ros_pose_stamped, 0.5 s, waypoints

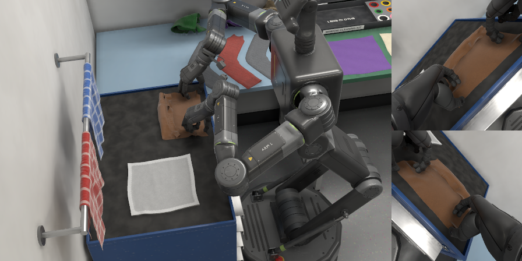R 367 -173 975, 0 0 -100, 97 25 0, 34, tips 15 21 125, 24 69 125, 6 70 125, -10 40 66, -21 39 60. L 373 19 975, 0 0 -100, -97 26 0, 33, tips 14 -21 125, 24 -68 125, 6 -69 125, -10 -40 66, -21 -39 59. Base. Camera 474 1300 2286, -5 -70 -72, -99 13 -6
right_pose: {position: {x: 0.3667, y: -0.1728, z: 0.9748}, orientation: {x: 0.610, y: 0.792, z: 0.000, w: 0.001}}
right_gripper: {position: 0.0336}
right_thumb: {thumb_x: 0.0149, thumb_y: 0.0206, thumb_z: 0.1246}
right_index: {index_x: 0.0237, index_y: 0.0689, index_z: 0.1251}
right_middle: {middle_x: 0.0060, middle_y: 0.0696, middle_z: 0.1250}
right_ring: {ring_x: -0.0097, ring_y: 0.0405, ring_z: 0.0663}
right_little: {little_x: -0.0210, little_y: 0.0392, little_z: 0.0597}
left_pose: {position: {x: 0.3731, y: 0.0190, z: 0.9748}, orientation: {x: 0.608, y: -0.794, z: 0.001, w: 0.000}}
left_gripper: {position: 0.0330}
left_thumb: {thumb_x: 0.0143, thumb_y: -0.0208, thumb_z: 0.1246}
left_index: {index_x: 0.0236, index_y: -0.0683, index_z: 0.1251}
left_middle: {middle_x: 0.0061, middle_y: -0.0692, middle_z: 0.1253}
left_ring: {ring_x: -0.0096, ring_y: -0.0400, ring_z: 0.0664}
left_little: {little_x: -0.0214, little_y: -0.0390, little_z: 0.0593}
base: {forward: 0.0000, left: 0.0000, turn_left: 0.000}

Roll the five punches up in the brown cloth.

right_pose: {position: {x: 0.3731, y: -0.1717, z: 0.9727}, orientation: {x: 0.611, y: 0.792, z: 0.000, w: 0.000}}
right_gripper: {position: 0.0200}
right_thumb: {thumb_x: 0.0153, thumb_y: 0.0310, thumb_z: 0.1236}
right_index: {index_x: 0.0237, index_y: 0.0636, index_z: 0.1257}
right_middle: {middle_x: 0.0065, middle_y: 0.0641, middle_z: 0.1250}
right_ring: {ring_x: -0.0097, ring_y: 0.0405, ring_z: 0.0658}
right_little: {little_x: -0.0212, little_y: 0.0392, little_z: 0.0596}
left_pose: {position: {x: 0.3794, y: 0.0179, z: 0.9717}, orientation: {x: 0.607, y: -0.794, z: -0.005, w: 0.000}}
left_gripper: {position: 0.0176}
left_thumb: {thumb_x: 0.0153, thumb_y: -0.0325, thumb_z: 0.1236}
left_index: {index_x: 0.0236, index_y: -0.0635, index_z: 0.1257}
left_middle: {middle_x: 0.0062, middle_y: -0.0622, middle_z: 0.1253}
left_ring: {ring_x: -0.0096, ring_y: -0.0400, ring_z: 0.0665}
left_little: {little_x: -0.0212, little_y: -0.0390, little_z: 0.0591}
